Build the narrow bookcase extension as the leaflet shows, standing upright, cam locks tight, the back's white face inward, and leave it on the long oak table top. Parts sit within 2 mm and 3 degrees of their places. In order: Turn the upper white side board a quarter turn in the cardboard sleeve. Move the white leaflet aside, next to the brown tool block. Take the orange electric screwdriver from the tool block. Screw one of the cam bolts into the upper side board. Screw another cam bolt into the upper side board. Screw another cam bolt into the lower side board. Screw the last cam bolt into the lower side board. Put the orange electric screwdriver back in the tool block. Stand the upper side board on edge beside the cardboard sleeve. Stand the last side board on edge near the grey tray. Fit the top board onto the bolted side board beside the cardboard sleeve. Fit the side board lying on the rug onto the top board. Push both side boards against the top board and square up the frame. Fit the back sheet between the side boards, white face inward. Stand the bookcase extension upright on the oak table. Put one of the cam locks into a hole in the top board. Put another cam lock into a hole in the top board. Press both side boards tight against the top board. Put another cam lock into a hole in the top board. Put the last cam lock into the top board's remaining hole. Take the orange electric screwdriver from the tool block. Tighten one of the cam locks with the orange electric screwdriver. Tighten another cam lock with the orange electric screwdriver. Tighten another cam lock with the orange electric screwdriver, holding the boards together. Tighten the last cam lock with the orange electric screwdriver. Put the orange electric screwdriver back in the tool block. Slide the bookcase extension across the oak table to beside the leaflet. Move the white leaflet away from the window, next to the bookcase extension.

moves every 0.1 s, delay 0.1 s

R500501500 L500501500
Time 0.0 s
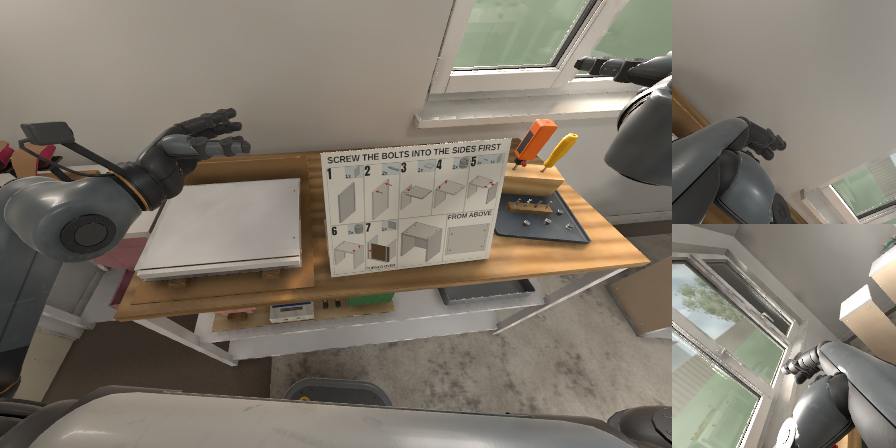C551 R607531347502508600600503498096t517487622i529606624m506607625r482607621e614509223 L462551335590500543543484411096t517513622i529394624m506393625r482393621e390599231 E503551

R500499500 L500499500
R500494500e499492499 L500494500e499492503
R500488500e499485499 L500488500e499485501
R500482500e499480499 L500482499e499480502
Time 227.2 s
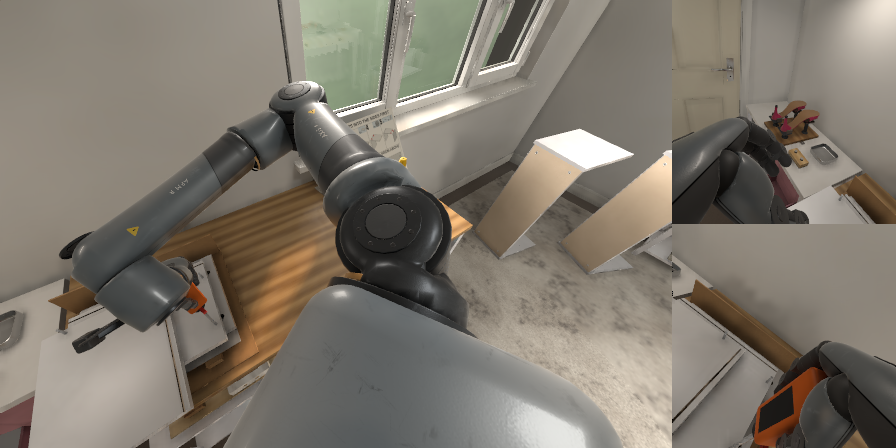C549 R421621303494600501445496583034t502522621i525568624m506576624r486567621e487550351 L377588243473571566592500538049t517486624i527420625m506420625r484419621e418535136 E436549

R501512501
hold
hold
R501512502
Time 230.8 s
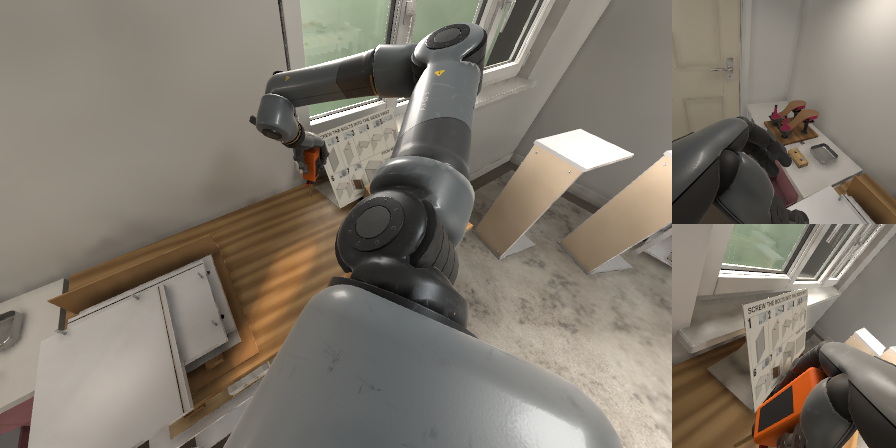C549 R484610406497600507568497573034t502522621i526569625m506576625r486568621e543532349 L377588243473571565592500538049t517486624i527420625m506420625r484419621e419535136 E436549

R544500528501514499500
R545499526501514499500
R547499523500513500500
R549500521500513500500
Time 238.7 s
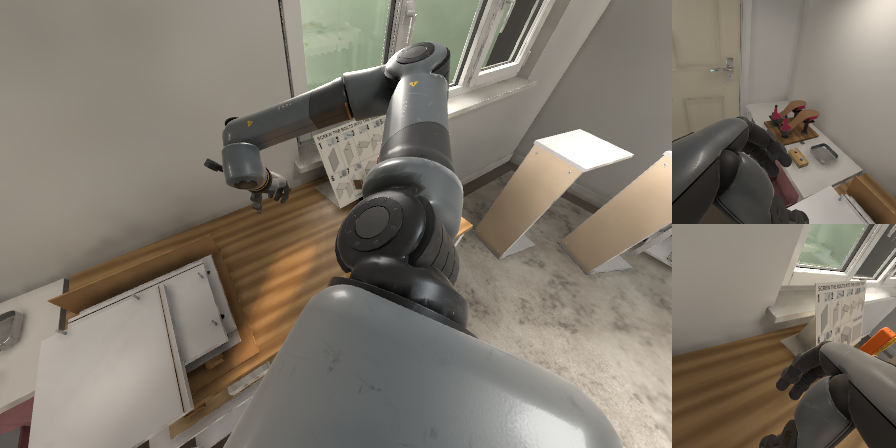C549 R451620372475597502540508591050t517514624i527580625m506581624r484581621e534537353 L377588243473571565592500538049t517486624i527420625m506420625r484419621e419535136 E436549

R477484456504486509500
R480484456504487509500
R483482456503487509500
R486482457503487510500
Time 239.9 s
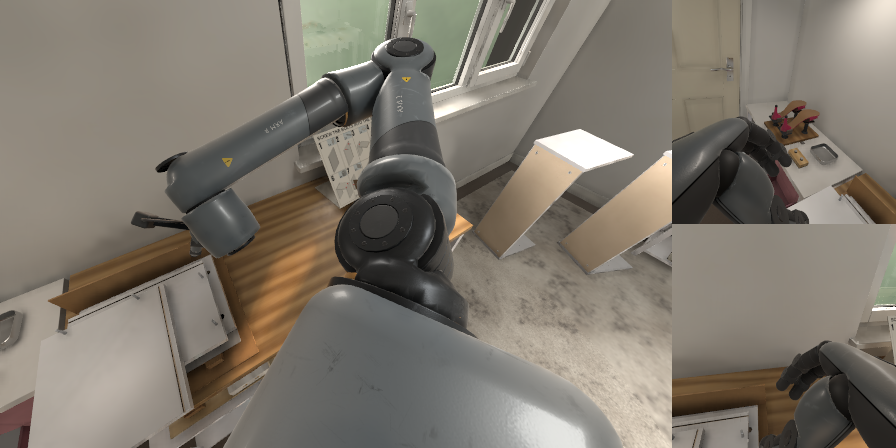C549 R432599325443582496492500600050t517514624i527580625m506581624r484581621e527536354 L377588243473571566592500538049t517486624i527420625m506420625r484419621e419535136 E436549

hold
B500500501
B498500507
B493500519
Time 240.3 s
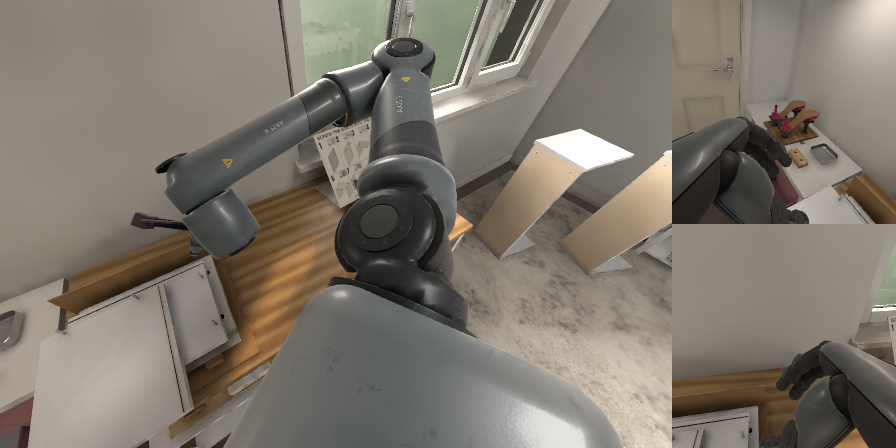C549 R431599325443582496492500600050t517514624i527580625m506581624r484581621e527536354 L377588243473571566592500538049t517486624i527420625m506420625r484419621e419535136 E436549

R500501499 B488500533
L502500497 B484499546
L502500496 B480499556
R500500498 B476499564
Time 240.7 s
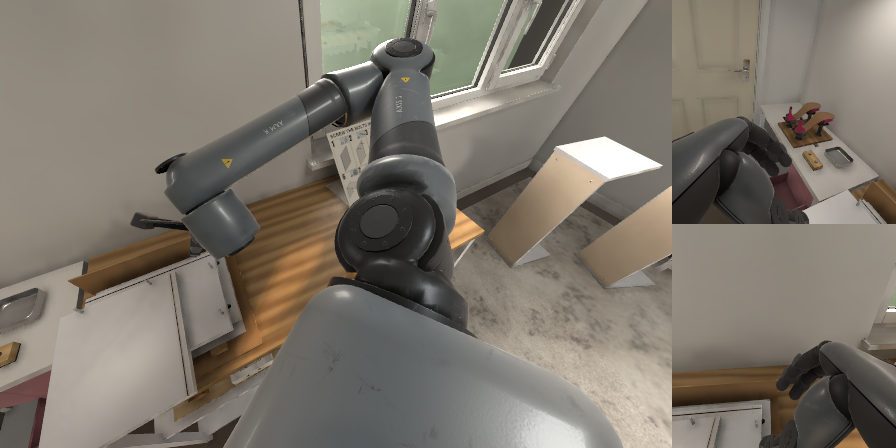C549 R431599325443582495492500600050t517514624i527580625m506581624r484581621e527536354 L377588243473571565592500538049t517486624i527420625m506420625r484419621e419535135 E436549

L501501499 B474498569
R501501500 B473498575
B473498576
R500501499 B472498574
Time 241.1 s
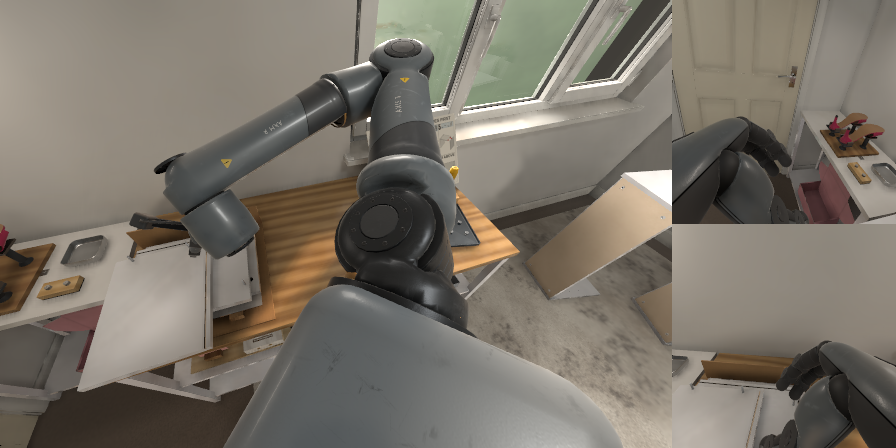C549 R431599325443582496492500600050t517514624i527580625m506581624r484581621e526536354 L377588242473571565592500538049t517486624i527420625m506420625r484419621e419535135 E436549

L500501500 B473498572
B476498566
R501501501 B479499557
B482499546
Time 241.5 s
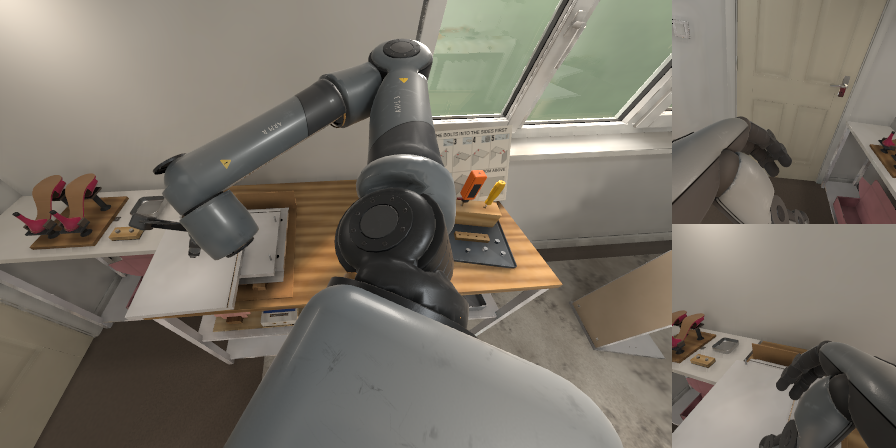C549 R431599325443582496492499600050t517514624i527580625m506581624r484581621e526537355 L377588243473571566592500538049t517486624i527420625m506420625r484419621e419535136 E436549

B486499536
R500502502 L500501503 B491499526
B496499512
R500502502 L499502502 B503500503
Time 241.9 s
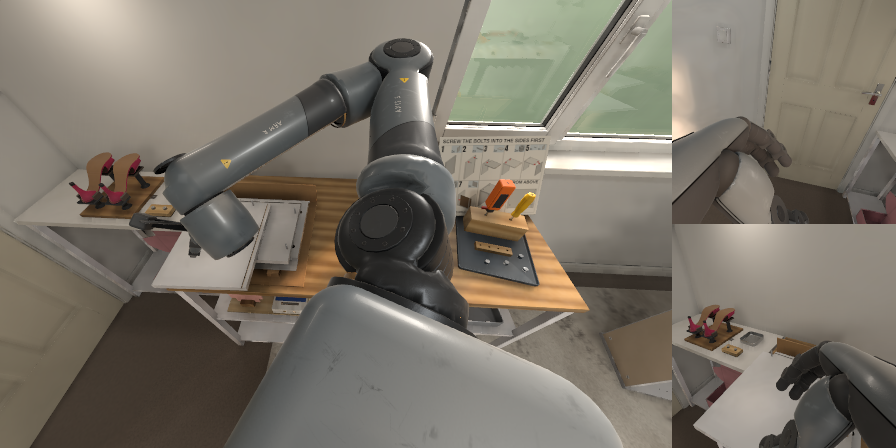C549 R431599325443582496492499600050t517514624i527580625m506581624r484581621e526537355 L377588243473571566592500538049t517486624i527420625m506420625r484419621e419535136 E436549

B514500500
B528500502
B540500504
B550500507
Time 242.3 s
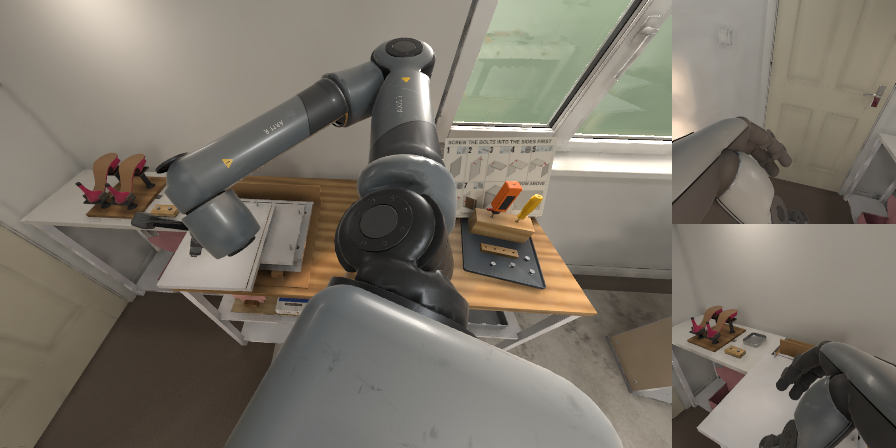C549 R431599325443582496492499600050t517514624i527580625m506581624r484581621e525536355 L377587243473570566592500538049t517486624i527420625m506420625r484419621e417535136 E436549

L495504502 B557500508
B561500508
L500501500 B563500507
B562501507
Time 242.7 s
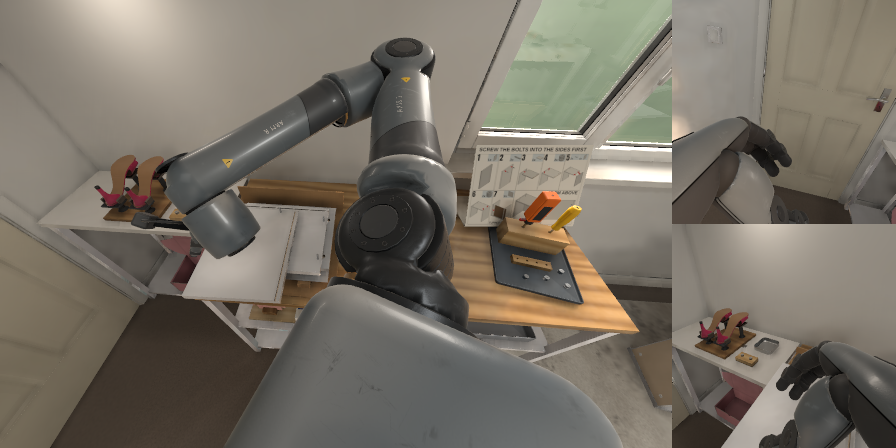C549 R432599325443582496492500600050t517514624i527580625m506581624r484581621e527536354 L377588243473571565592500538049t517486624i527420625m506420625r484419621e419535136 E436549

B557501506
B550500504
B540500501
B529500502
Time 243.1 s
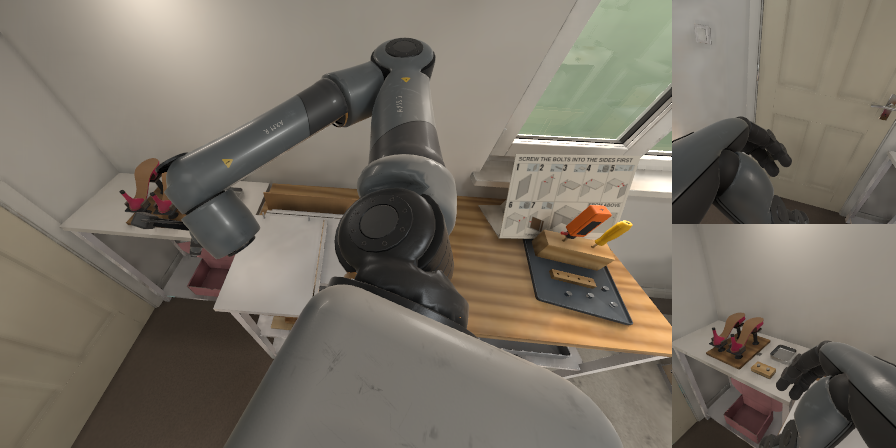C549 R432599325443582496492500600050t517514624i527580625m506581624r484581621e528536354 L377588243474571565592499538049t517486624i527420625m506420625r484419621e420535135 E436549

B516500502
B505500499
B500500492
B499500481
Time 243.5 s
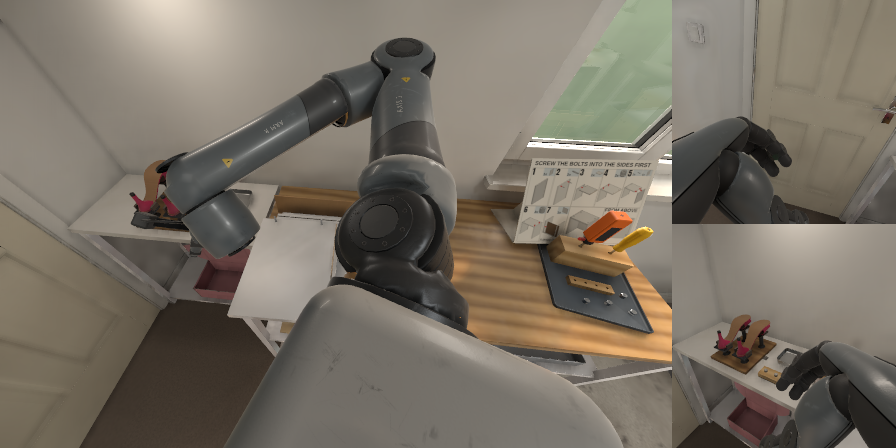C549 R432599325444582496492500600050t517514624i527580625m506581624r484581621e529536354 L378589243474571565592499538049t517486624i527420625m506420625r484419621e421535136 E436549

B498500470
Re500508502 L503500506 B498500460
R502502503 B499500452
R503501502 B500500445
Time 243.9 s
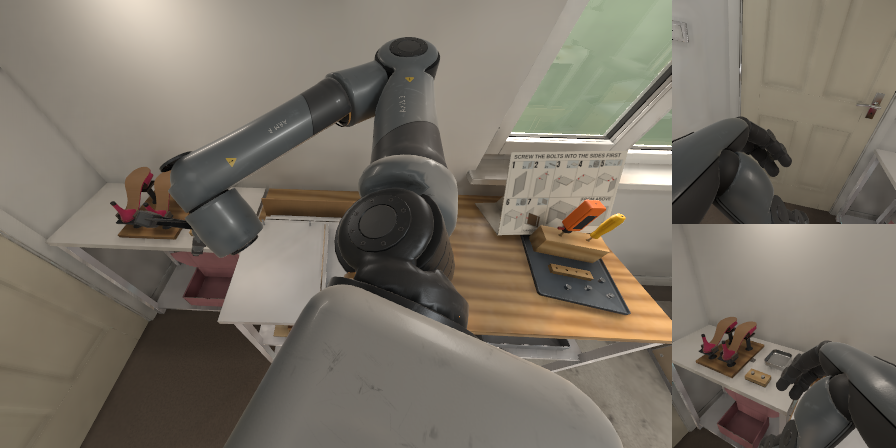C549 R433599326443582496492499600050t517514624i527580625m506581624r484581621e530537355 L379588244474571566593499538049t517486624i527420625m506420625r484419621e420535137 E436549

Re498505502 B500500439
B499500434
B499500428
R508501506 B498500424
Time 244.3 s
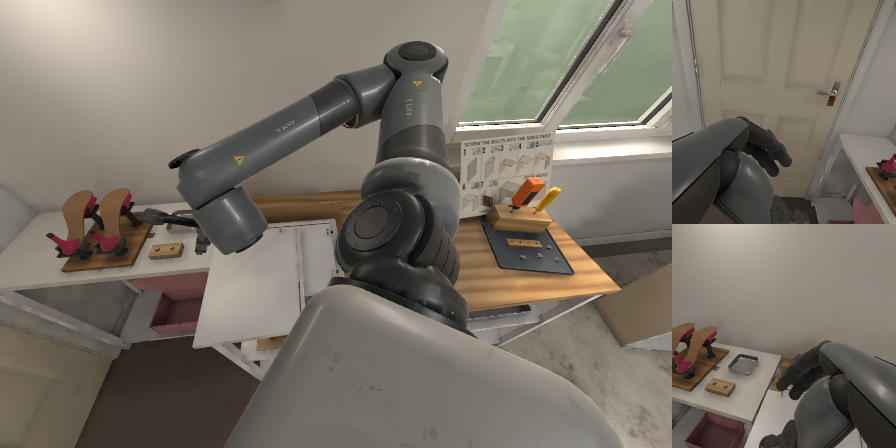C549 R436599327444582496492499600050t517514624i527580625m506581624r484581621e538537357 L381589245474570566592499538049t517486624i527420625m506420625r484419621e423535140 E436549

L506499505 B498500420
L504500503 B498500418
B498500417
B499500418
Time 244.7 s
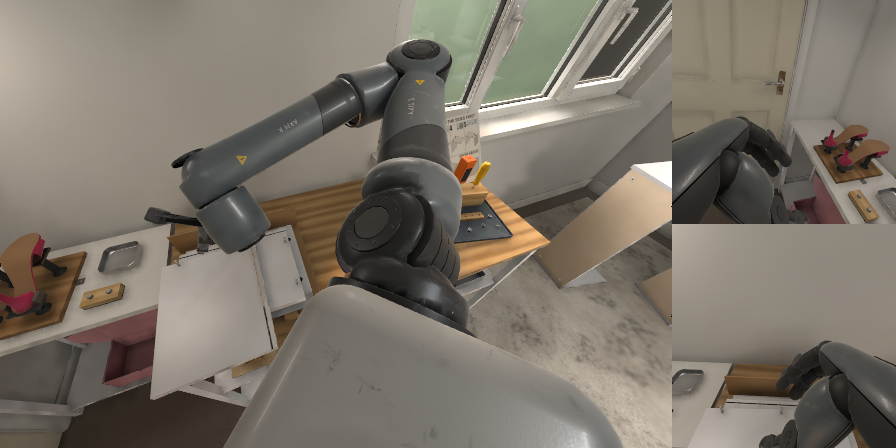C549 R435599327443582496492500600050t517514624i527580625m506581624r484581621e534537354 L380587245473571565593500538049t517486624i527420625m506420625r484419621e419535138 E436549

B499500421
B500500424
B500500429
B500500434
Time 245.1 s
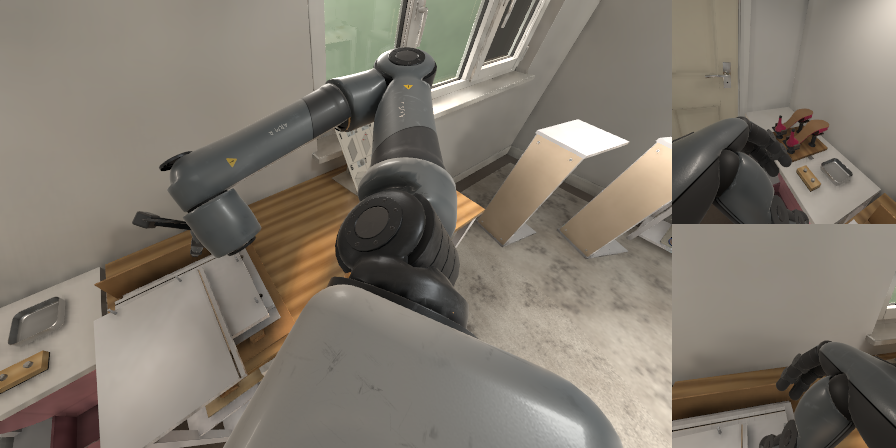C549 R432599325443582496492500600050t517514624i527580625m506581624r484581621e528539355 L377588243473571565592500538049t517486624i527420625m506420625r484419621e418535136 E436549

B499500440
L502500500 B499500447
B499500456
B499500466
